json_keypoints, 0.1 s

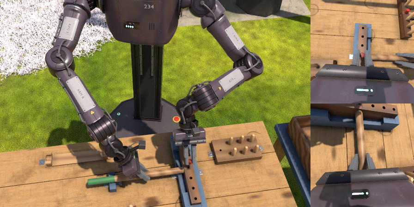R 612 75 42, 8 58 -81, 94 24 26, 23. L 572 235 111, 59 14 -80, 22 -98 -1, 14. Camera 1174 151 1250, -60 -5 -80, -10 99 1
{"right": {"points": [603.0, 5.3, 139.5, 592.1, 69.8, 36.7, 632.3, 80.1, 47.8]}, "left": {"points": [501.5, 218.2, 207.3, 575.5, 217.9, 111.3, 568.1, 251.2, 111.6]}}

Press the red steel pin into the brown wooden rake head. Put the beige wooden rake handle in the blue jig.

{"right": {"points": [601.5, 8.1, 139.4, 601.3, 75.5, 39.5, 620.2, 80.3, 44.8]}, "left": {"points": [502.5, 216.5, 200.7, 575.1, 222.7, 104.8, 570.7, 242.5, 104.9]}}
